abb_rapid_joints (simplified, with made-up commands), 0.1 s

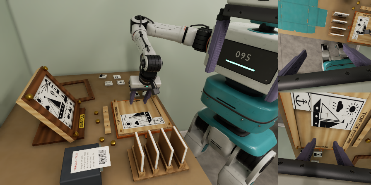R joints 100 50 -111 124 84 -98 2, 352 -297 925, -5 -39 -92, 95 -30 8, 59. L joints 144 27 -104 95 138 -98 65, 358 104 1237, 0 0 -100, 0 -100 0, 128. Torso joints 385. Base. Camera 708 260 1391, -46 -71 -53, -85 52 5
T_ROB_R: MoveAbsJ [99.5,50.4,-110.5,124.3,83.5,-98.5,1.5], v10, fine, tool0;
T_ROB_R: g_MoveTo 59.4;
T_ROB_L: MoveAbsJ [143.9,27.4,-104.4,95.0,137.9,-98.5,65.1], v10, fine, tool0;
T_ROB_L: g_MoveTo 128.0;
Set_torso [385.0];
Set_base [0.0,0.0,0.0];

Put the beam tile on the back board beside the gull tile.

T_ROB_R: MoveAbsJ [100.2,61.5,-111.7,124.3,79.8,-95.8,-9.6], v500, fine, tool0;
T_ROB_L: MoveAbsJ [143.6,27.7,-104.7,96.0,137.5,-97.7,65.5], v40, fine, tool0;
Set_torso [391.0];
Set_base [0.0,0.1,0.0];
